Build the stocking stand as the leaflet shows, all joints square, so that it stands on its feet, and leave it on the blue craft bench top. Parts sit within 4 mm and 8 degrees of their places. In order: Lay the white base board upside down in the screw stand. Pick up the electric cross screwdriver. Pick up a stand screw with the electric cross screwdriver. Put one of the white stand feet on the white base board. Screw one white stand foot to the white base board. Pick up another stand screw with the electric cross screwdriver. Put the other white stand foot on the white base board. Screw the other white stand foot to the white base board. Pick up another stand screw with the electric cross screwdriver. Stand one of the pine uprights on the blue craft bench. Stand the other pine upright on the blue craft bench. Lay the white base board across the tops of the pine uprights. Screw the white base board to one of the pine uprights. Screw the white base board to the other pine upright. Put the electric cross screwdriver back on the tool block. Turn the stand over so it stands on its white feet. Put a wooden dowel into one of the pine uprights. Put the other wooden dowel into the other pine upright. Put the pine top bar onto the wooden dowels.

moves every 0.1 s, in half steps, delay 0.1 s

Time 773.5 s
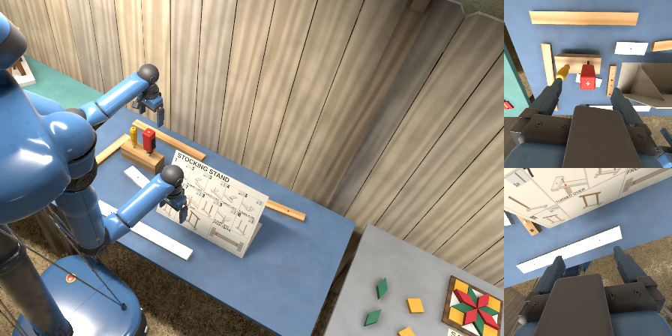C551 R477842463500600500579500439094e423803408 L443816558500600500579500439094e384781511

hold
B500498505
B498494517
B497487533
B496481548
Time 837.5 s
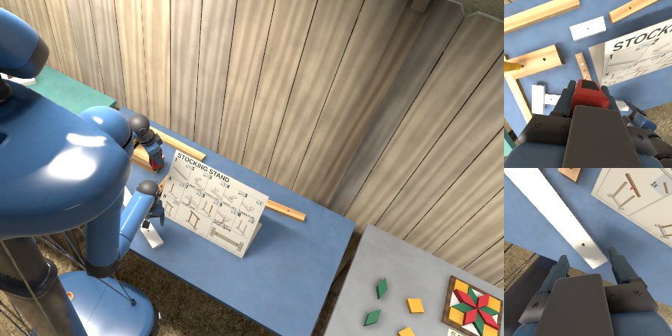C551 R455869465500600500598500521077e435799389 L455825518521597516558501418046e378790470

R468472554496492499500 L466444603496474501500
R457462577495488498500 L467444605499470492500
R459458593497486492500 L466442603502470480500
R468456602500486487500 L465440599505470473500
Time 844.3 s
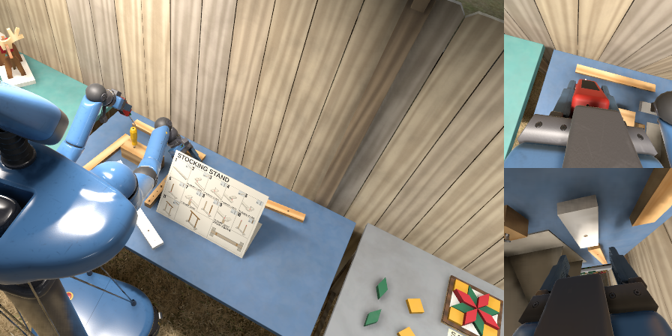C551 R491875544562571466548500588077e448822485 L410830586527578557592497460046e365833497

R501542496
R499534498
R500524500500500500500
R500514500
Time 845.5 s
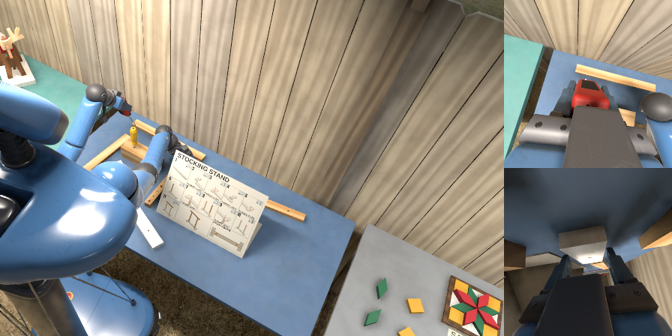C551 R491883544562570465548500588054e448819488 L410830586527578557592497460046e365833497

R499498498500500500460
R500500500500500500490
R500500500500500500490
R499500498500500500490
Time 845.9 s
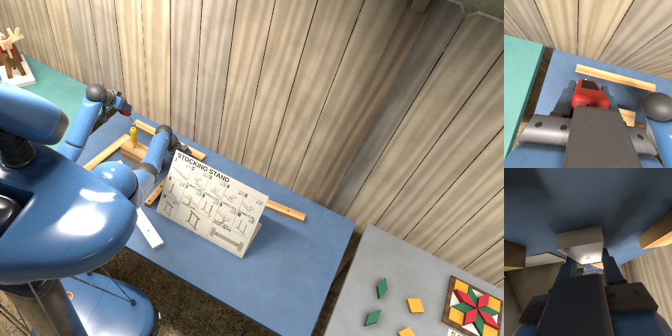C551 R491883544562570465548500588048e448819488 L410830586527578557592497460046e365833497

hold
hold
hold
hold
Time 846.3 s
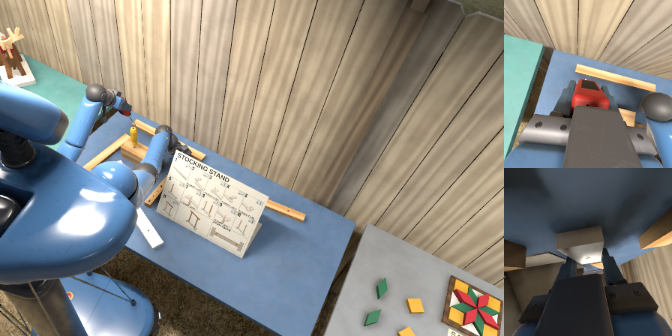C551 R491883544562570466548500588048e448820487 L410830586527578557592497460046e365833497

hold
R502490499
R502478499
R500460500
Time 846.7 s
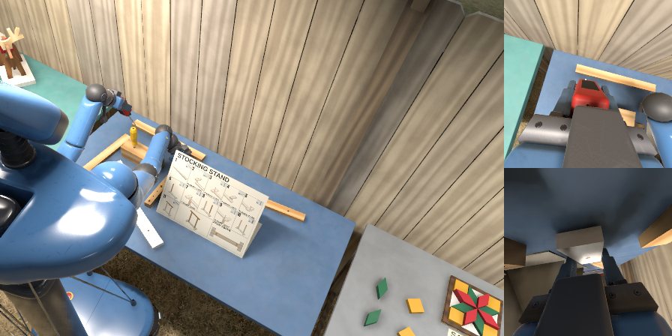C551 R491881544562571465548501588048e448821487 L410830586527578557592497460046e365833497

R498446501501498497500
R498436505500492489500
R495432510498482484500
R483432517499468479500
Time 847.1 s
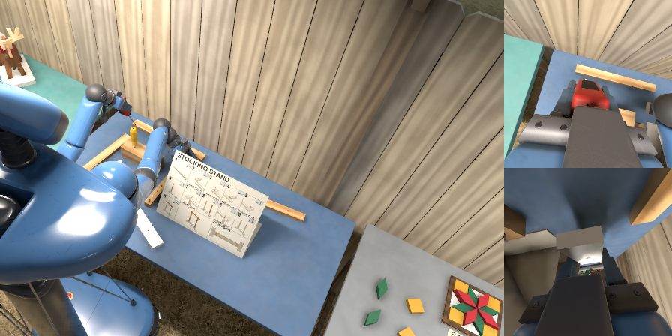C551 R491868545568567470542498591048e446825483 L410830586527578557592497460046e365833497

R469436520499456479500
R453444512498450488500
R446454504497446499500
R444466497496446506500
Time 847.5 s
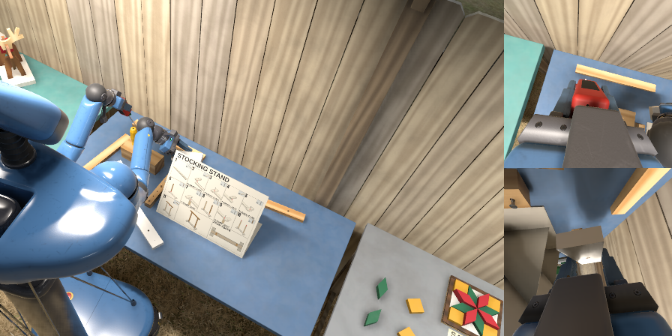C551 R481856548580561498506496600048e439836471 L409830586527578557592497460046e365833497

R443474495495448510500
R444480492496448512500
R444484492496448514500
R444486490496448514500
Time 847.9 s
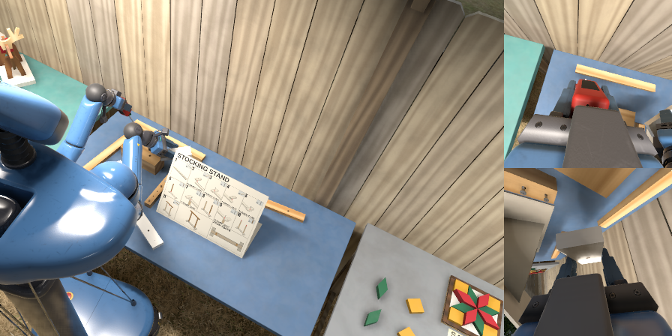C551 R469852547569568526466498594048e437844459 L410830586527578557592497460046e365833497

R441486489498448511500
R441488489498446511500
R442490491498446511500
R442498493497450510500
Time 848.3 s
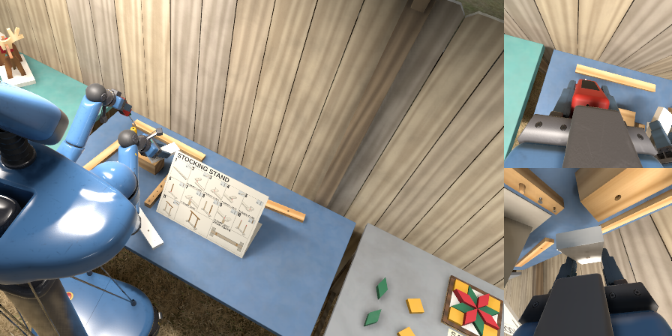C551 R456849545546574549431495573048e438848449 L410830586527578557592497460046e365833497

R448504497496454508500
R462510501496466506500
R477512502495480504500
R490508501496490501500
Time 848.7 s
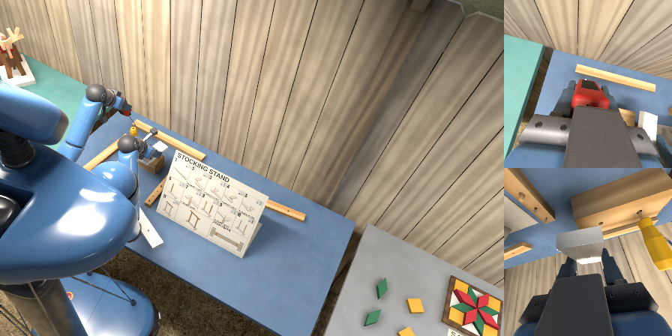C551 R447851545529577556415494552048e438850445 L410830586527578557592497460046e365833497

hold
hold
hold
B497502500
B490506500
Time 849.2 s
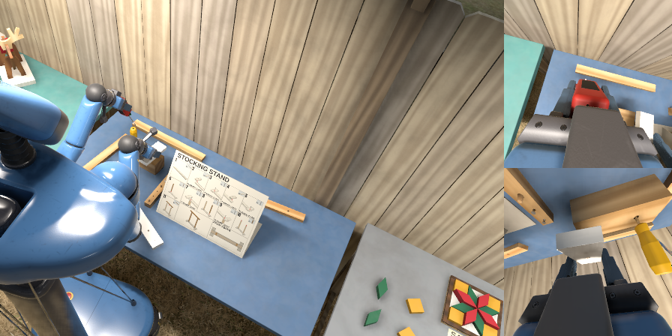C551 R447852545528578556414494551048e438850445 L409830586527578557592497460046e364833496

B479511500
B467516500
B457520499
B451524499
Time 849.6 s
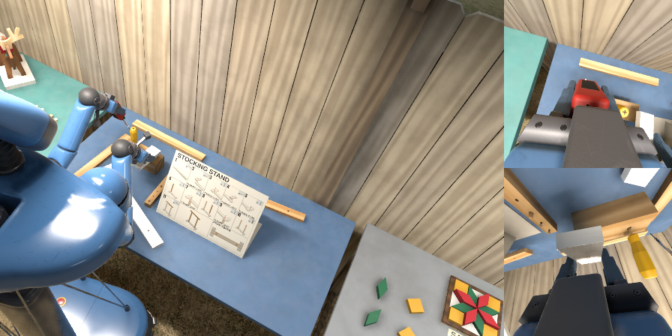C551 R437852534528578556414494551048e428850434 L400830576527578556592497460046e355833485

B448526499
B447526500
B448525500
B452523499
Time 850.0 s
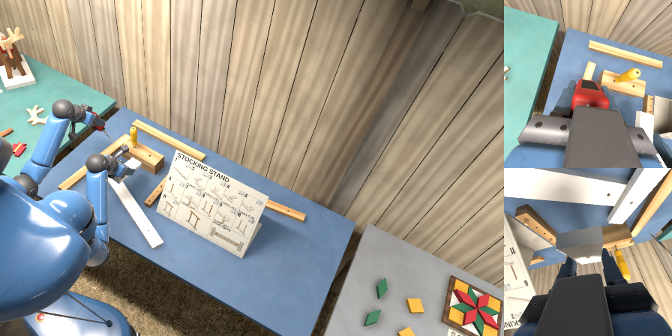C551 R420851514529578556414494551048e411850414 L382830555527578557591497460046e338833466

B458521499
L502498499501500502500 B466517500
B475512500
B487506500
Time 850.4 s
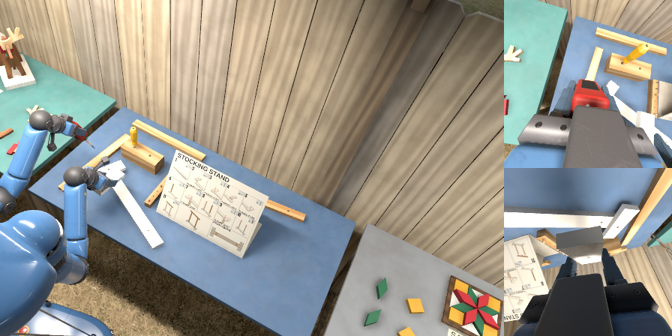C551 R408851500529577556415494552048e400850401 L371829541527577557591498459046e326833452

hold
hold
hold
hold
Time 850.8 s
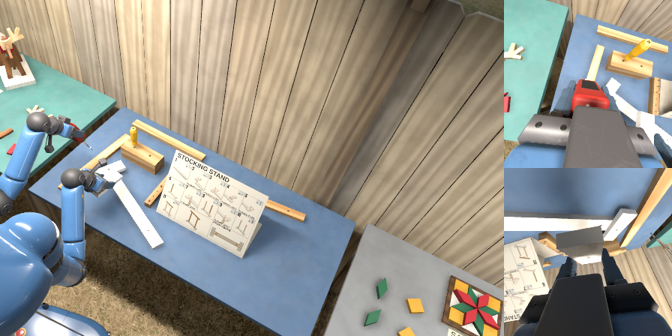C551 R408852500528578556415494552048e399850400 L371830542527578557591498459046e326833452

hold
hold
hold
hold
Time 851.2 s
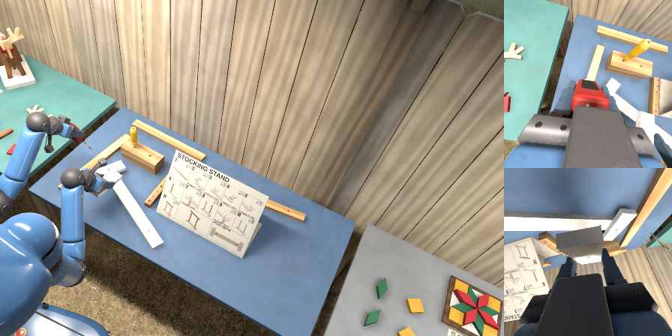C551 R408851499529578556415494552048e399850400 L370829541527578557591498459046e326833452

hold
hold
R513502493500502500500
R531506485501504497500
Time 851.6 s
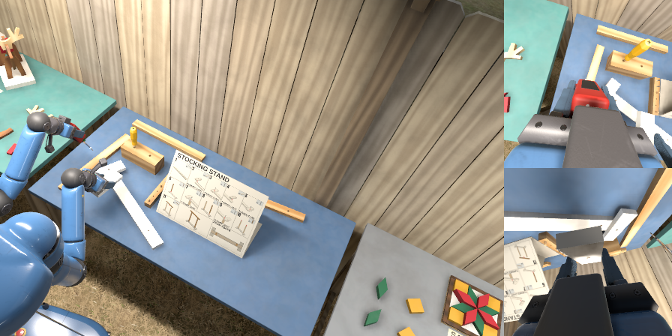C551 R409852499529578556415494552048e399850400 L371830541527578557591498459046e326833452

R556514474503508497500
R580520463503512497500
R592524454503514497500
R595524445502516495500
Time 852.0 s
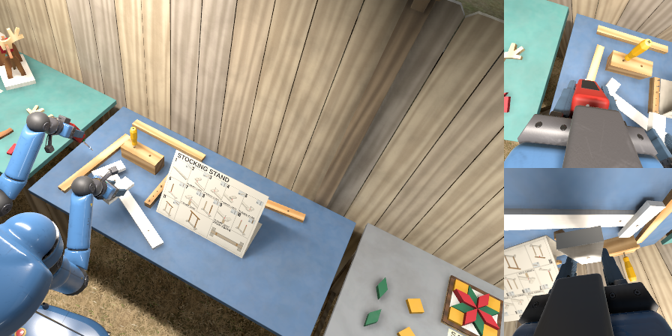C551 R425856492535576555419495559048e403852391 L371830541527578557591498459046e326833452

R592524437502516493500
R588520432502516493500
R586518427502518495500
R583518422502518495500
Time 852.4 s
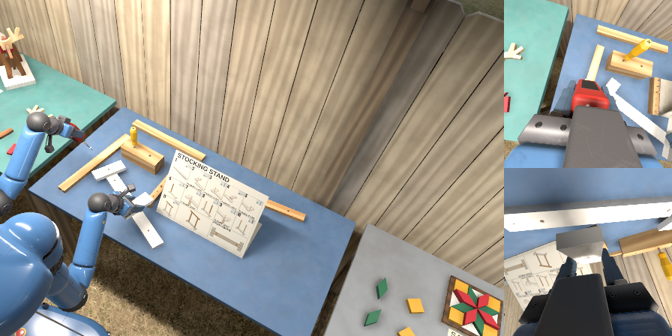C551 R445861477545574551427497568048e404854377 L371830541527578557591498459046e326833452

R576516416502518493500
R571514413500518494500
R555516423500516494500
R538520440501512496500
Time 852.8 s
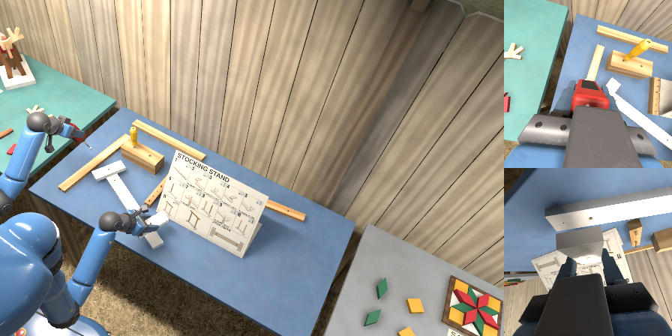C551 R460865459554571546436499577048e400854365 L371830541527578557591498459046e326833452

R520528467
R507534489499502498500
R499534498
R497530499
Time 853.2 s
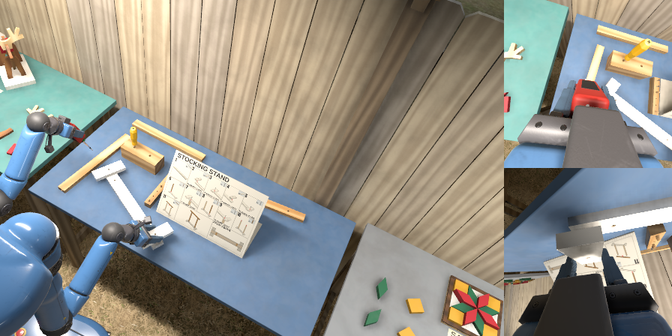C551 R463872455556570544438500579048e397854360 L371830541527578557591498459046e326833452

R500522500
R500514500
hold
hold
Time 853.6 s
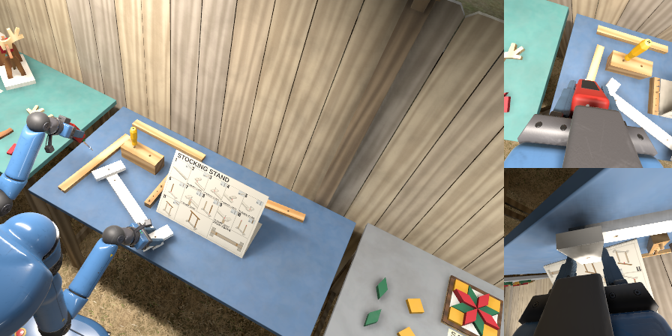C551 R463876455556570544438500579048e397853359 L371830541527578557591498459046e326833452

hold
R499500498
R497504499
R497508499501502502500
R497510499
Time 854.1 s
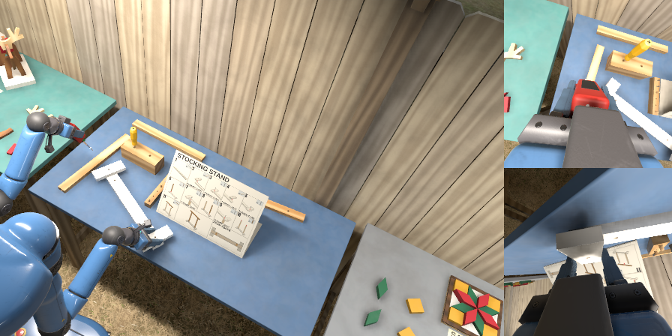C551 R463877455556571544439500579048e397853359 L371830541527578557591498459046e326833452

R497508499
R497508499
R499506498
R499502498
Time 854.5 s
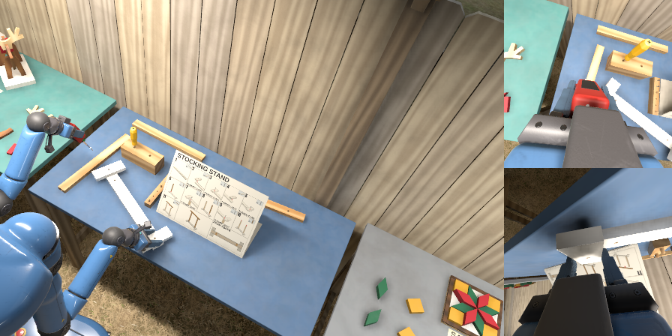C551 R462879455556571544439499579048e397853358 L371830541527578557591498459046e326833452

R499502498
hold
hold
R500498500500500500500
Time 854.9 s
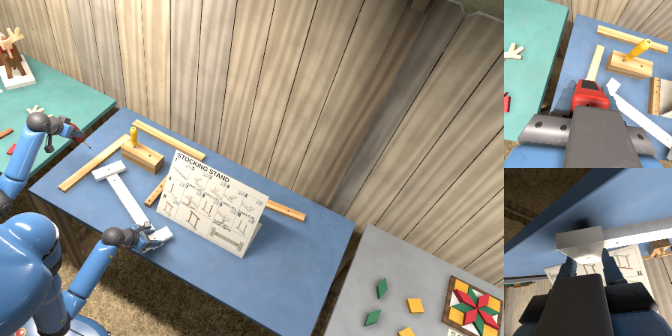C551 R462879455556570544439500579048e397853358 L371830541527578557591498459046e326833452

hold
hold
hold
R499500498500500500523 L513494506494504502500
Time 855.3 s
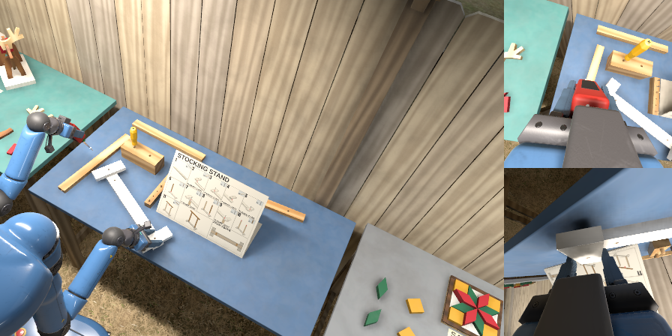C551 R462879455556571544439500579048e397853358 L371830541527578557591498459046e326833452

R499502498 L529488515488508502500
L557470522482514502500
R500500500501500502500 L580452522480520503500
R500492500 L593434511484520502500
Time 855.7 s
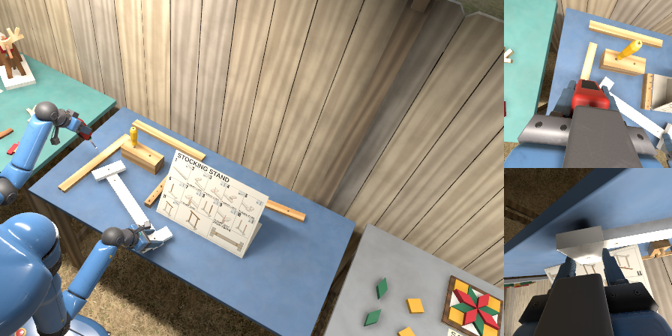C551 R462879455556571544439500579065e397853358 L382824546530585543587494451046e333819462

R501480497 L598426495489520500500
R499460498 L599424480497520499500
R496446501 L596426472501518497500
R482448515499506503500 L597430463503518497500
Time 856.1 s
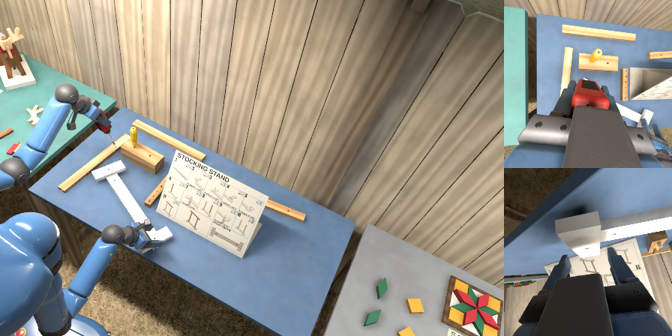C551 R462871455555571544439499579071e398854360 L404809543536587535579491439046e345802467

R466458531499514509506 L596434455505518496500
R445470549503524516500 L594442449507518495500
R430480559510534522500 L592446444509520495500
R427486558516540528500 L592452435509522497500
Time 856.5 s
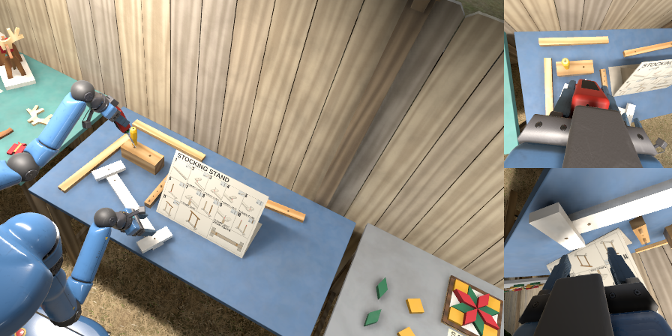C551 R451864465554576536454490588077e403854373 L426796532543584533569493428046e356792464

R430490555520542531500 L591458427509522497500
R439494549520542531500 L587464418510524499500
R447498547520542531500 L584474413508528499500
R452502549518542534500 L580486408509530501500
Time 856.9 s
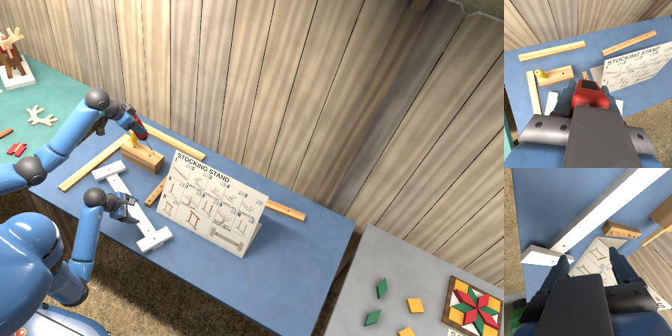C551 R437863477547582532489470595077e404853388 L445789515550581530554498416046e366787455

R454506550517542534500 L576498403510532503500
R459510551514542533500 L568510399509536507500
R461512552510542535500 L559524396506538511500
R466514553506544536500 L547540394505542513500
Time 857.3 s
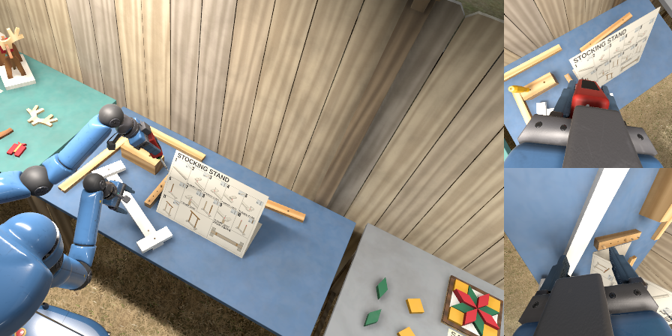C551 R428865488534590527528463588077e404849401 L461792493553583521529505405046e373787445

R471518555503544537500 L537554395503546516500
R473520556496542536500 L524566400503546520500
R475522556489540536500 L513576404501548521500
R479520548484538533500 L499584409497550522500
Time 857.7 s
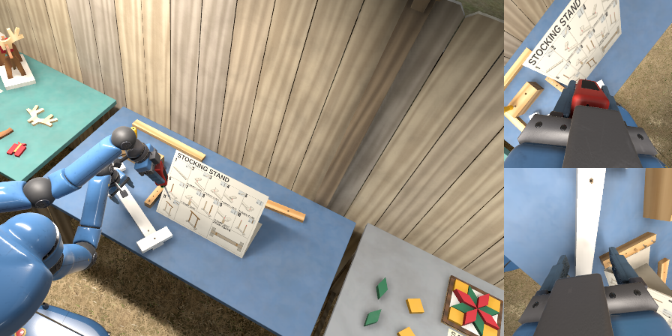C551 R422870501516598516564478574077e406842417 L467806470545589505493509401046e377791437

R484516540479532531500 L489588415496550525500
R490510527483522523500 L480582426495546523500
R494504513488514513500 L478574444494538519500
R495500504494506506500 L483558466495524510500
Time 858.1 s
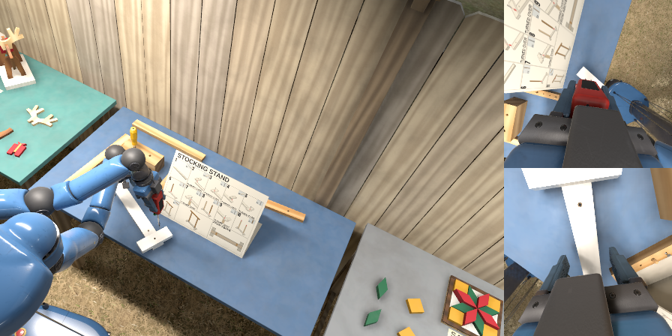C551 R419873507500600501579499562077e410833429 L464826454528595489458501409046e377795432

L492536488499508503500
L497522499
L498512501
R500500500
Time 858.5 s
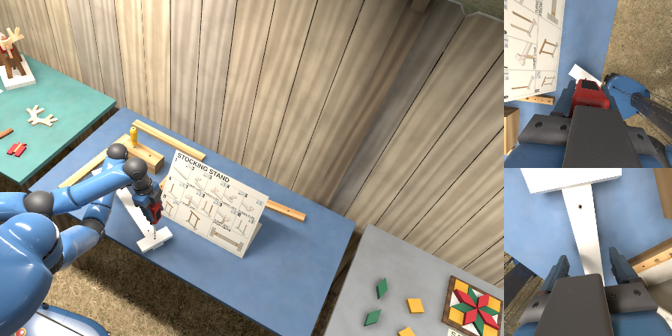C551 R419873507499600500579501561077e410832430 L463832453526596487455500411046e376798431

L500498500
hold
hold
R500508500
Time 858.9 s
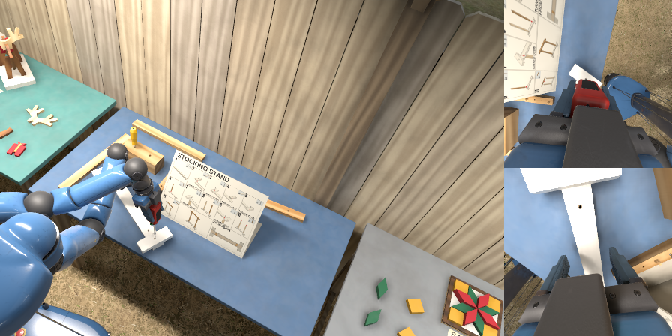C551 R419873507499600500579500561077e410832430 L463832453526596487455500411046e376798431

R500518500 L497500499
R500530500499500498500 L497504499
R500536500 L497506499
R500534500 L497506499
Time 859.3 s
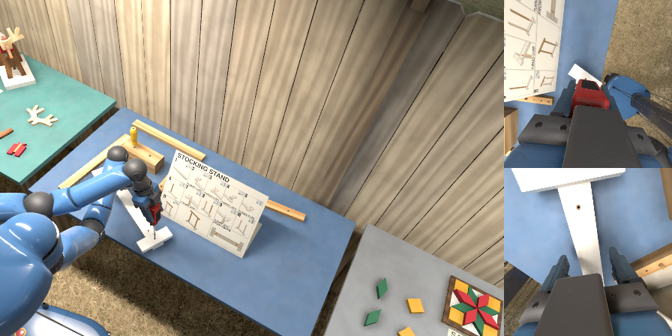C551 R419879507500600500579500561077e410833429 L463833453526596487455500411046e376799431

R500528500 L497504499
R499526498 L500502500
R499522498 L500500500
R500516500
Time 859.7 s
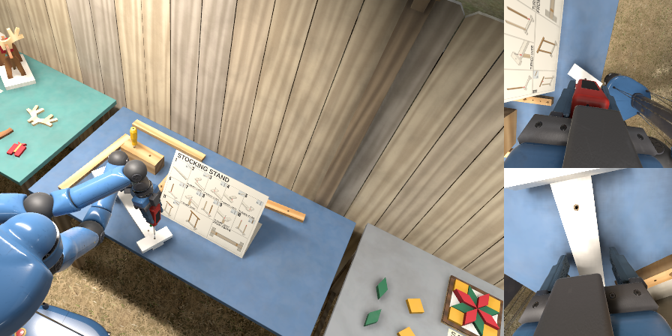C551 R420885507500600500579500561077e410834428 L463835453526596487455500411046e376800431

R500508500
hold
hold
R498500501500500500460
R497500499500500500460
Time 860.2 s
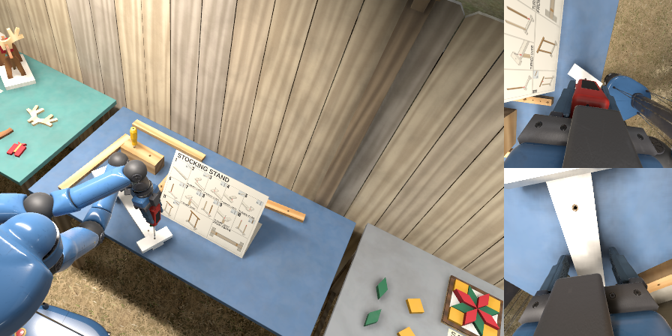C551 R420887507500600500579500561077e410834428 L463835453526596487455500411046e376800431

R499498498502500499460
hold
R500498500500500500460
R500498500500500500460
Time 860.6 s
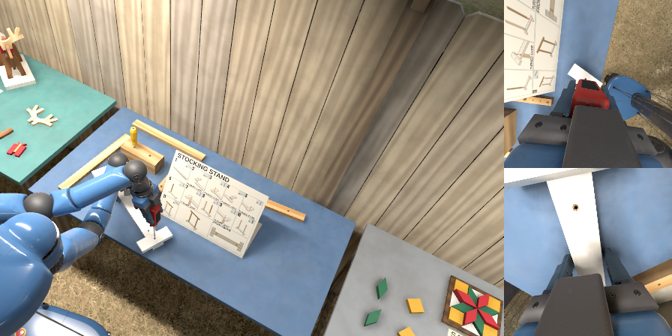C551 R420887507500600501579500561049e410834428 L463835453526596487455500411046e376800431

R500498500500500500490
R500498500500500500490
R500498500500500500490
hold
